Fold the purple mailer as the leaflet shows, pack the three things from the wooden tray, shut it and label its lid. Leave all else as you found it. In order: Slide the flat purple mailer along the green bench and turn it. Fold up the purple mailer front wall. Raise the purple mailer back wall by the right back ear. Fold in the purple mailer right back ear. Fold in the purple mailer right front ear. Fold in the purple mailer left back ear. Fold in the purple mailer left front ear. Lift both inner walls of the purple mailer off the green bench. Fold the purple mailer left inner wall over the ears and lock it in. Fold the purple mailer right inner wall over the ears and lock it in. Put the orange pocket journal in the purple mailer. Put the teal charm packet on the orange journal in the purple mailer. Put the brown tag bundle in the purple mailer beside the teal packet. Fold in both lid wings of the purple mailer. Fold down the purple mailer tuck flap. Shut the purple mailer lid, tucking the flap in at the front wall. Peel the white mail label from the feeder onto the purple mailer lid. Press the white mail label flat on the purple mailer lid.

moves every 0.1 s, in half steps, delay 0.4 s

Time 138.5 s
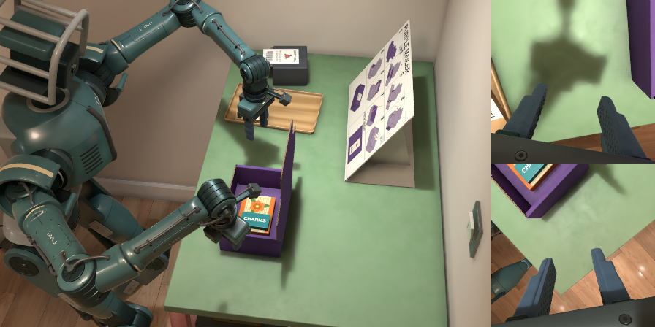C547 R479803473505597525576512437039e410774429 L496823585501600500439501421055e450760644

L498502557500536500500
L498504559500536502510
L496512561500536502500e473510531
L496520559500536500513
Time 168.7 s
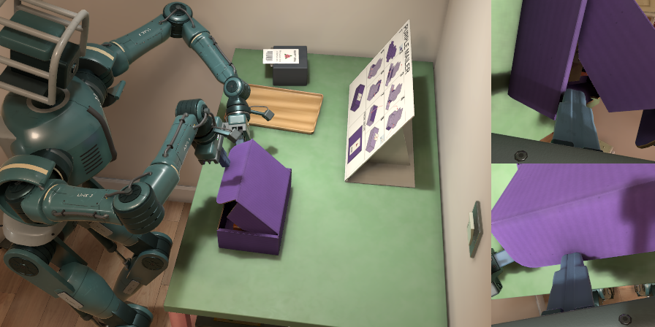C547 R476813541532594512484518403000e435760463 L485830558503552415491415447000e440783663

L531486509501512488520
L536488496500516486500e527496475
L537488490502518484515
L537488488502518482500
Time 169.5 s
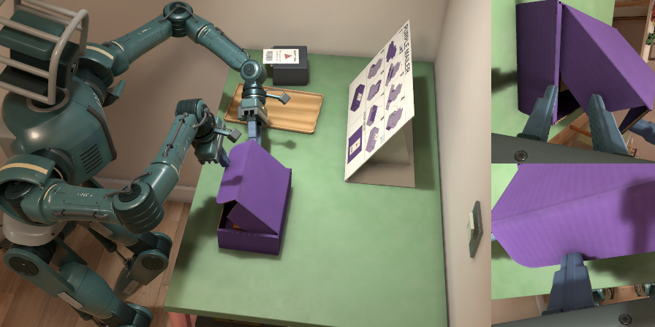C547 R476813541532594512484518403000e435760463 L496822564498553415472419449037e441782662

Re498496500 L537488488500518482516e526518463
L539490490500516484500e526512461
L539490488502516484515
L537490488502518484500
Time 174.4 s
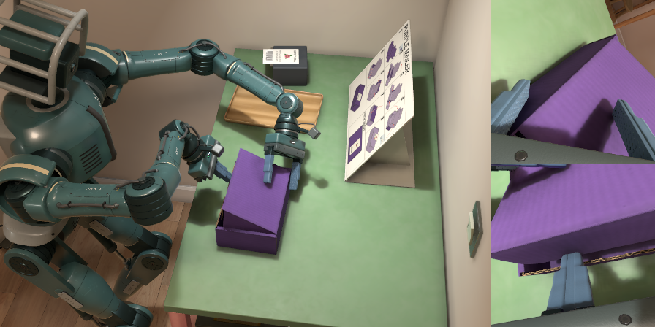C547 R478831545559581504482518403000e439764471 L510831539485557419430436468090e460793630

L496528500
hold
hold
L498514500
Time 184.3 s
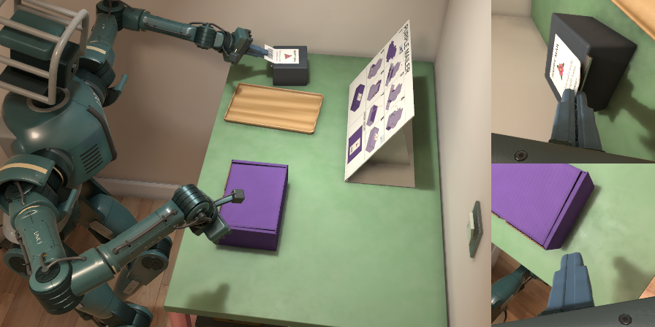C547 R474810486523589538554521419000e399769424 L507827678586548520451587503000e386791684

L502446496e502504500
L503448490500502502500e510502499
L505456471500506502500
L503468451500508502500
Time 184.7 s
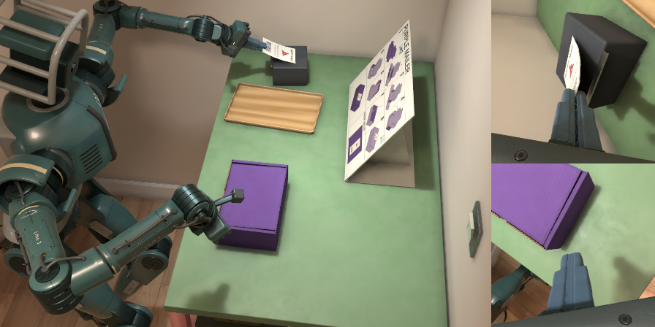C547 R474810486523589538554521419000e399769424 L505820678585548520451587503000e385791684

L500478426502514504500
L498486404503518508500
L494490392503520508500
L494492388503522508500
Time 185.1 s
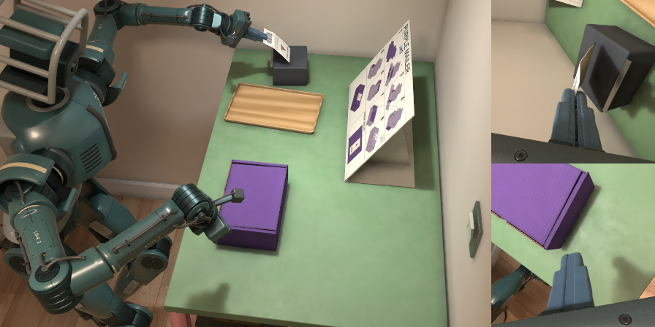C547 R474809486523589538554521419000e399769424 L506810674585549518450586505000e386791684

L494492388503522508500
L494492388501522508500
L494494388501522508500
L494492388503522508500
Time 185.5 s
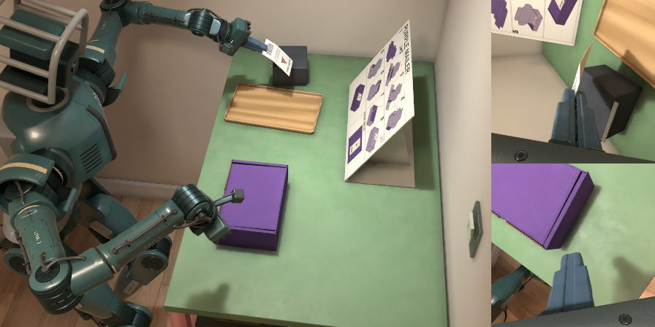C547 R474810486523589538554521419000e399769424 L505806652585553507447583514000e391788684

L494492388503522508500
L494492388503520506500
L492494388501520506500e571466468
L490496390501516506500e572460462
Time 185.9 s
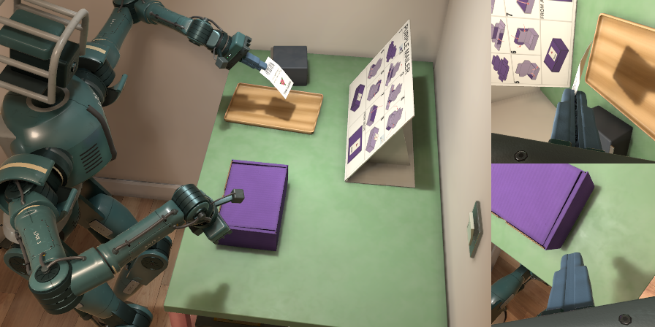C547 R474810486523589538554521419000e399769424 L503805628581558495445580525000e403784683

L488496393
L485504393
L483508395498492496500
L481510397495486492500e589472410
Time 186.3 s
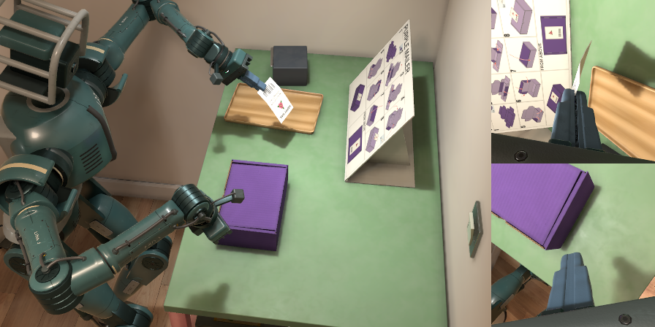C547 R474810486523590538554521419000e399769424 L502803603577562484445576534000e418777677

L479512398495482492500e587472394
L479512398495482492500e582478379
L479512398495482492500e572488366
L479512398497480492500e561494361
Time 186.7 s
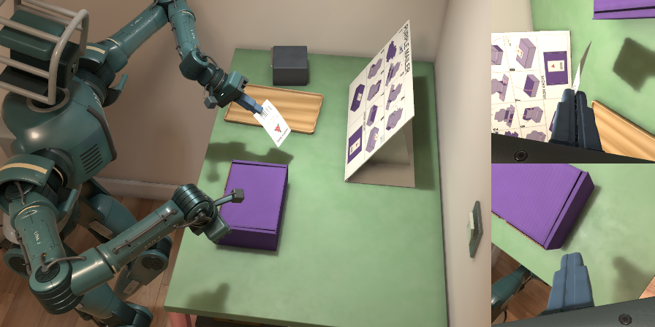C547 R474810486523590538554521419000e399769424 L498804580578561486445577533000e437770664

L479514400497480492500e545500356
L479514398495482490500e529504358
L477514400495482490500
L478512404497484492500e500504369
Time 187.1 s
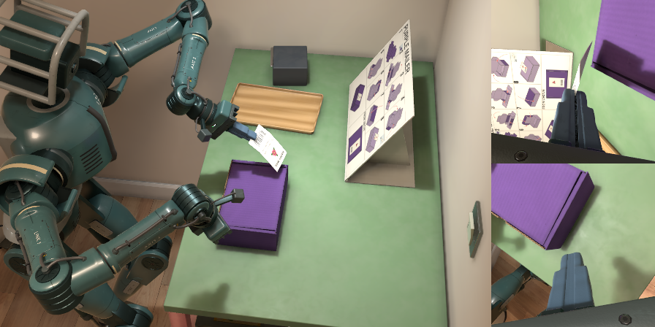C547 R474809486523589538554521419000e399770424 L494807557583556495446581523000e455765638

L482510425498488496500e487486397
L489506451498492496500e483476431
L493502477e488486465
L497500492500500500500
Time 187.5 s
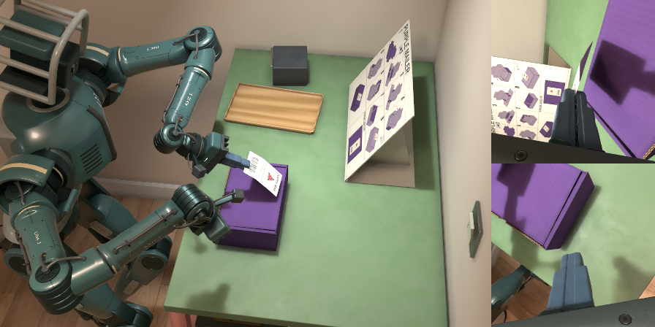C547 R474809486523589538554521419000e399769424 L489810535586550506449585512000e462766606

L500500500
hold
R502500502 L500502500
R509506513498496500500 L498510500
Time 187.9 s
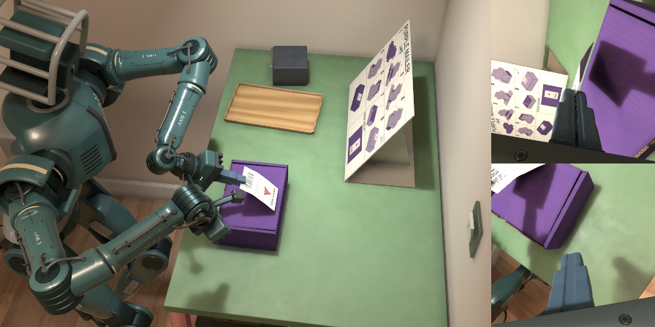C547 R474810486523589538554521419000e399770424 L487811526587548511451587509000e459763590

R521514526496492500500 L496520502
R537524546494488501500 L490534503
R551530563490484501500 L486542503
R556534572488480501500 L482540504e499506486
R558534574490480499500 L480534504e492488481
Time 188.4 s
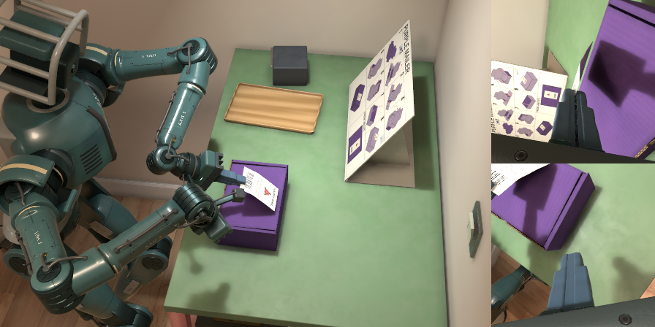C547 R475810487523590538555521419000e400769425 L487812526587548510451587509000e460764590

R556534572490480499500 L482528504e494494485
R553532567490480499500 L484528504
R542526554492484499500 L490524503
R528518535496490500500e531498545 L492522501
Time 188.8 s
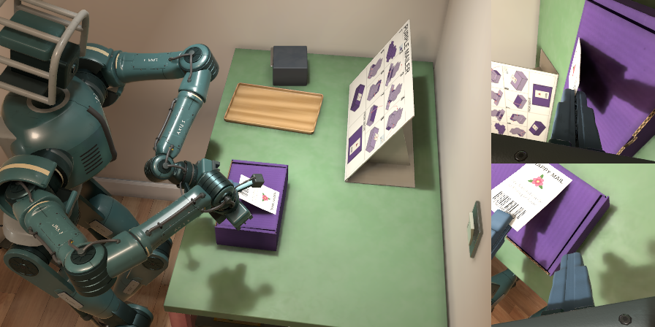C547 R485816500517592534564516425000e416769435 L484820527587548510451587509000e460767588

R514506515e514496523 L494514499
R504500504500500498500 L496508498
L498504500
hold
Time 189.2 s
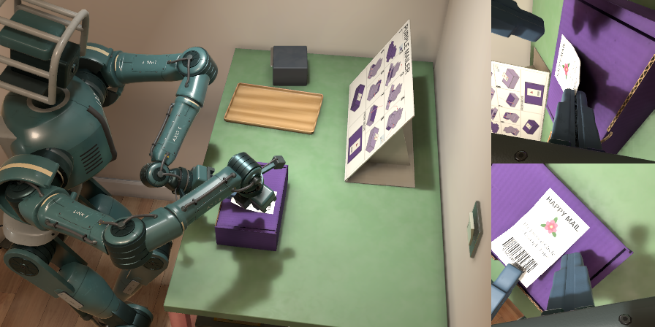C547 R496823514512595530575511434000e431770450 L481826528587548510451587509000e459767585

hold
hold
hold
hold
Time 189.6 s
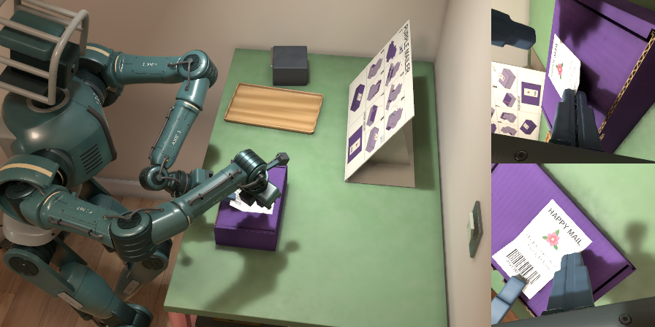C547 R498824516512595529576510436000e433770453 L480828528587548510451587509000e459769584

R498498500
hold
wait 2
R501510508
R502520518
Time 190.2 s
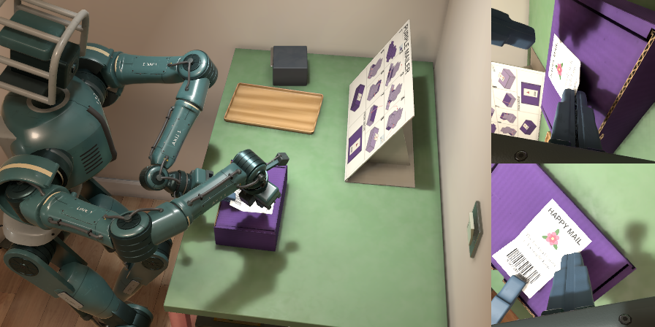C547 R498824516512595529576510436000e432770453 L480828528587548510451587509000e459769584

R503530526
R503534526
R502532518
R501524508
R498516502
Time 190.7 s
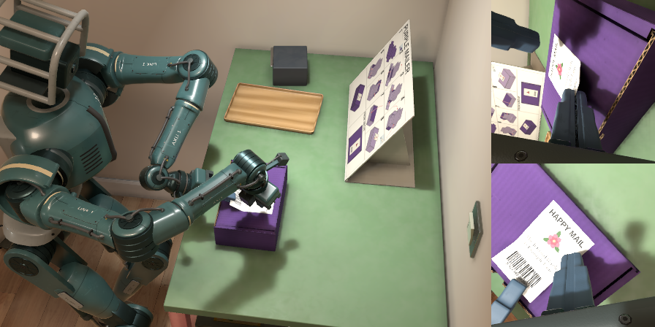C547 R498826518512595529576510436000e433771454 L480828528587548510451587509000e459769584

R500510500 L500500500500500500510
R500506500 L498498500500500500508
L496494500500500500512
L496492498
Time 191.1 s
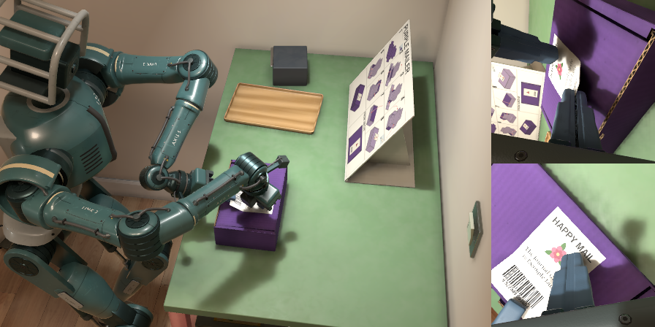C547 R498833522512595529576510436000e435774456 L480828528587548510451587509000e459769584

L496492498
L492494499e495488494
L486492500e491478489
L480484500e486468485
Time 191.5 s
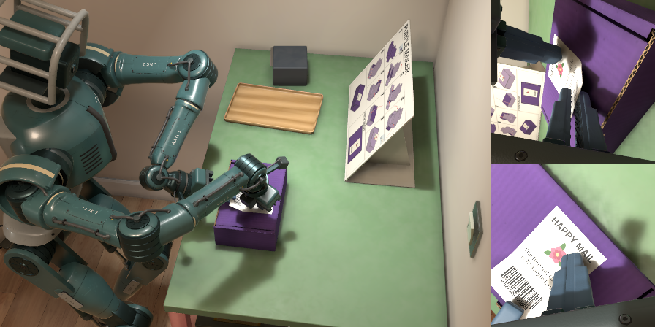C547 R498833522512595529576510436000e435774456 L480828528587548510451587509009e459769584

L474480503500500502504e487462491
R500498500498498500500 L480480516497502506500e496466519
R500492502 L490482535491502513510e508474553
R503488508500500500500 L503482564488502519500
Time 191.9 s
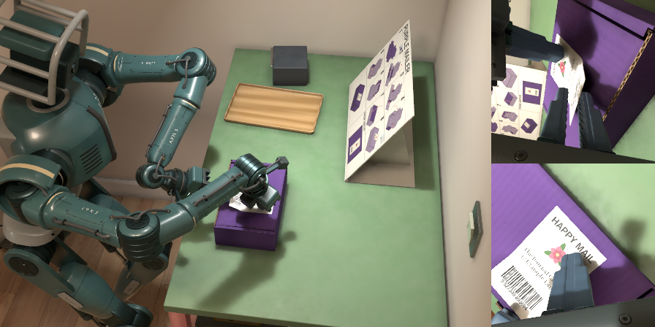C547 R498833522512595529576510436000e435774456 L478826528587548510451587509013e458766583

R504486518 L511480585485504526508
R505492532 L516478595481506530500
R507498544 L516476597481506530508
R506508534 L516476597481504530500
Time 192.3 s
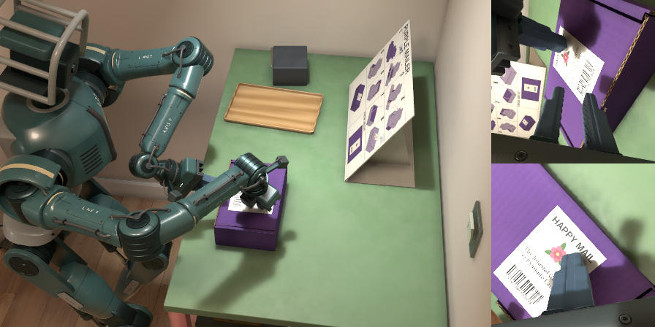C547 R498833522512595529576510436000e435774456 L474822531585553508447584507024e457759587

R504514518 L517476599481504530507e439518667
R501516506 L514478597483504530500e424522655
R500512502 L514478593483504528503
Re500494502 L512482571486504522500
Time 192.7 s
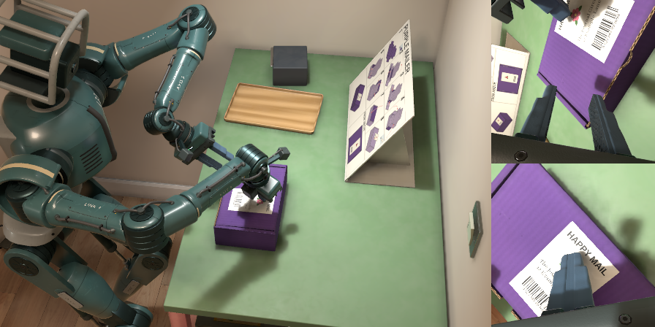C547 R499831529512595529576510436000e438773461 L476817551571570496430571499040e458757622

L509488547492502515500
R500498500 L505494524497500508500
R498492500 L503498508
R492486497
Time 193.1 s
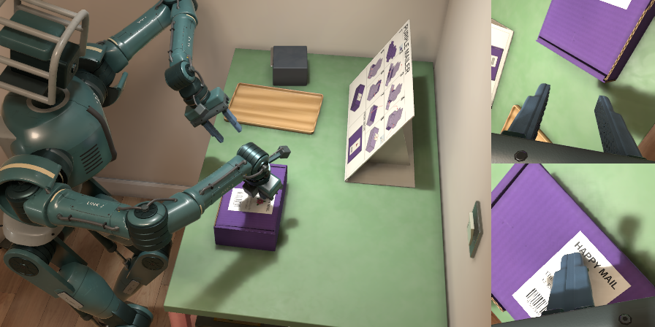C547 R500833531512595529576509436000e439775463 L479812572553583483416553493050e442762656

R481486492
R467492489
R458500486
R467508489
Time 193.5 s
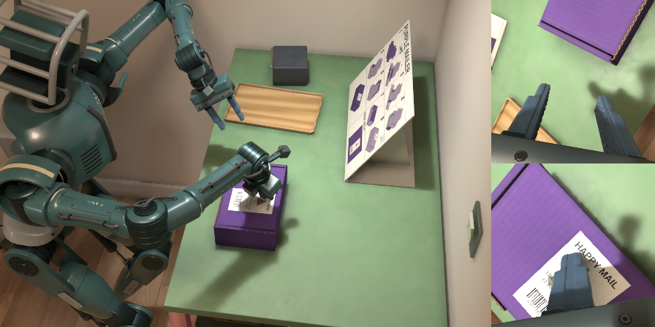C547 R500833531512595529576509436000e439773463 L480810578547586479412546492050e436765663

R483514494
R494516499
R498514500
R500508500
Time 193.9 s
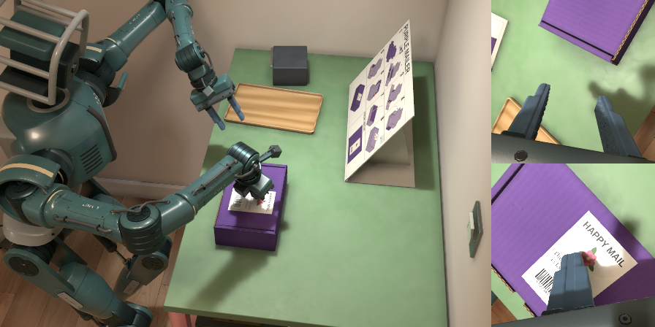C547 R493831529513595529576509436000e435772457 L480810578547586479412546492050e436765663

hold
R500498500
R498490498
R490486497
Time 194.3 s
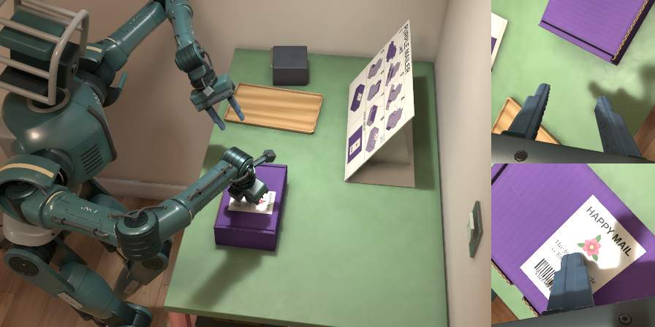C547 R491833528513595529576510436000e435773456 L480810578547586479412547492050e436765663

R479486494
R467492489e484486478
R458500486e479486472
R467508489
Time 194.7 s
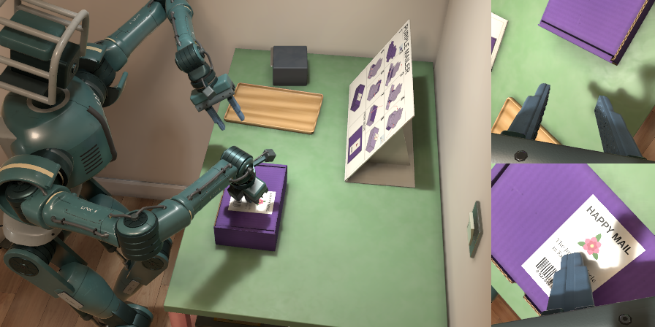C547 R490832528512595529576510436000e434772455 L480810578547586479412546492050e436765663

R481514494
R494512499
R498506500
hold
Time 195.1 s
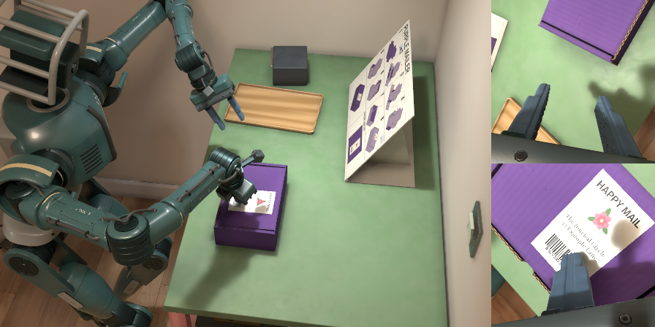C547 R483831525513595529576509436000e431770451 L480810578547586479412547492050e436765663

hold
R500506500
R500510500
hold
hold
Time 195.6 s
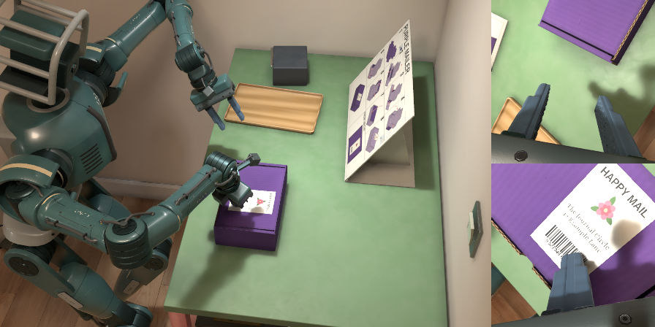C547 R481833525512595529576510436000e430770449 L480810578547586479412546492050e436765663

R500498500
R500490502
R503486510
R504486520
R506490534
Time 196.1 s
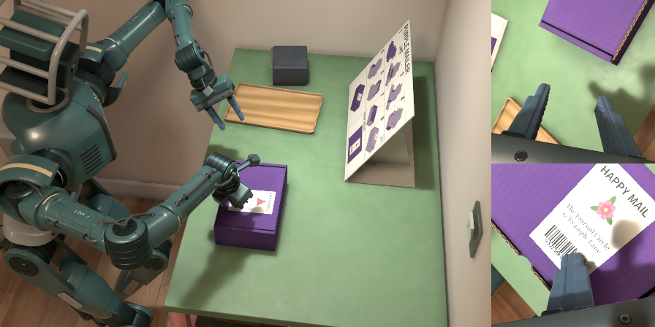C547 R481834525513595529576510436000e430771449 L480810578547586479412547492050e436765663

R506496542
R505508532
R504516516
R502518504
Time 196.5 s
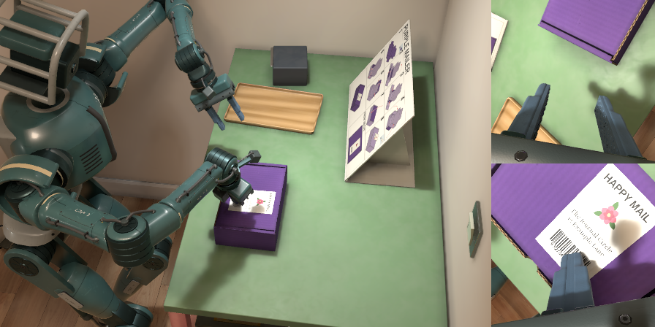C547 R482831527512595529576510436000e431770451 L480810578547586479412546492050e436765663

R500514502
hold
hold
R497490494
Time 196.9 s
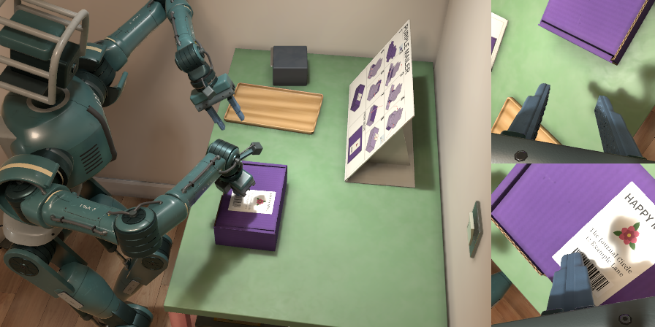C547 R483833534512595529576510436000e434770456 L480810578547586479412547492050e436765663

R495472487500500502510e489482487
R491452473500500500507e482474480
R488444461498502500516e473470471
R478452448496506500500
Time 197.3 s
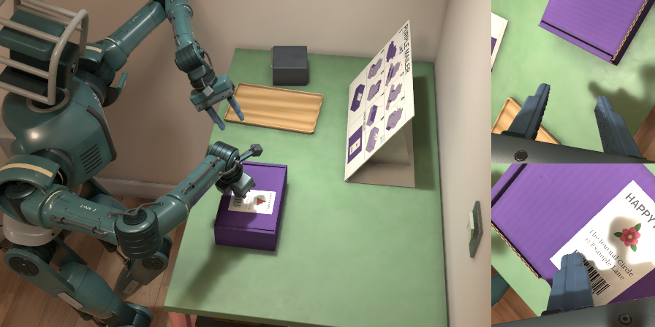C547 R483834534513595529576509436000e435771456 L480810578547586479412547492050e436765663

R469462437494508501523
R464468431492510499500
R464470431492510499518
R467472433492510501500e451484457
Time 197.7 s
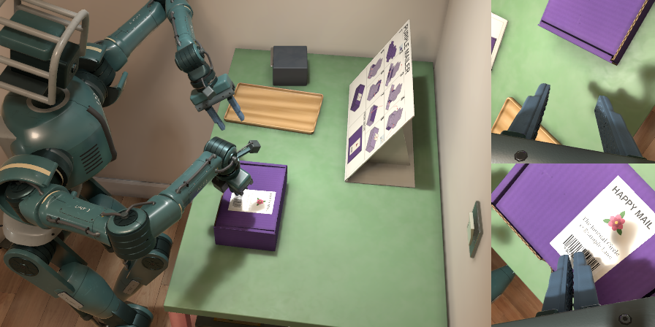C547 R481825528513595528576509435006e431766452 L480810578547586479412546492050e436765663

R467474433492510501517e450484461
R465474433492510501500e448488461
R467476435494510501509e448492465
R475482450494508501500e461498474
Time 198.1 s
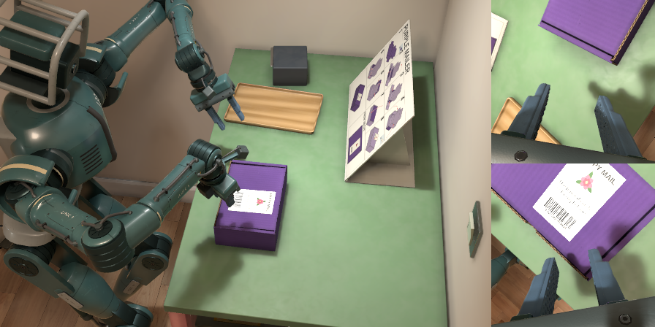C547 R474817514515596522571505429038e421762441 L480810578547586479412547492050e436765663

R482488468e474502483
R492494485498502500500
R497498494
hold
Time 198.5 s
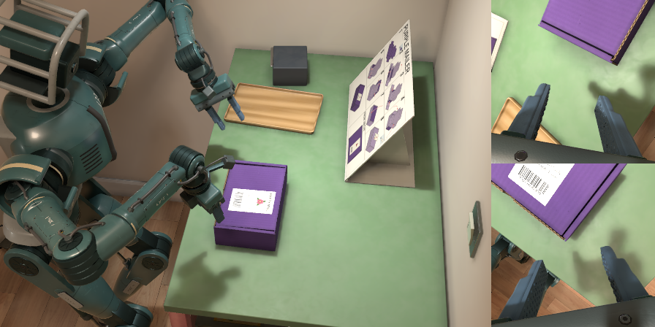C547 R467811499517597516565502424060e409760432 L480810578547586479412547492050e436765663

hold
hold
hold
hold
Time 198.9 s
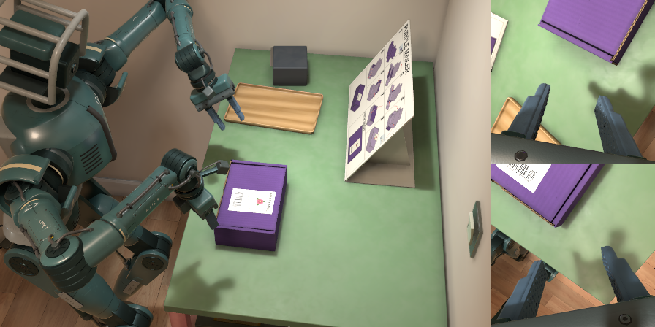C547 R464809495517598514563500422060e405760430 L480810578547586479412546492050e436765663

hold
hold
hold
hold
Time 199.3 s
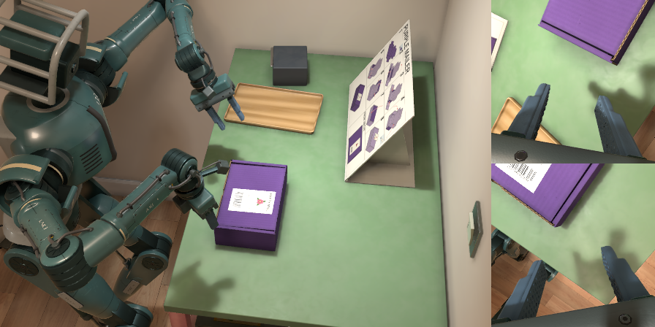C547 R465809495517598514563500422060e405760430 L480810578547586479412547492050e436765663

hold
hold
hold
hold
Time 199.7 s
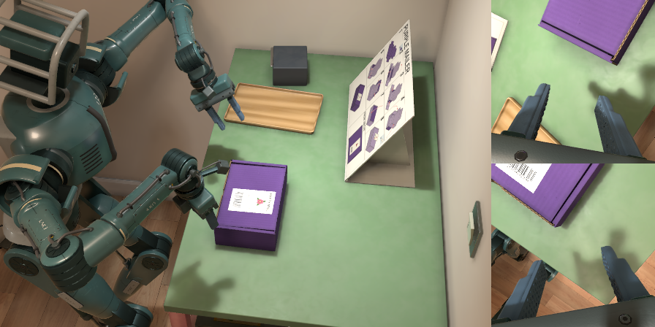C547 R465809495517598514563500423060e406760430 L480810578547586479412547492050e436765663

done
